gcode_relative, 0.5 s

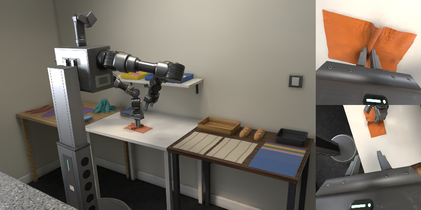R 359 -257 1060, 16 50 -85, 98 -3 18, 50. L 494 0 814, 0 0 -100, -7 100 0, 12. Base. Camera -1066 -1552 1645, 73 62 -29, 63 -77 -6

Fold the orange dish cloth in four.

T2 G91 G1 X0.2 Y-0.4 Z-0.1 A-0.2 B0.4 C0.0 S6.1
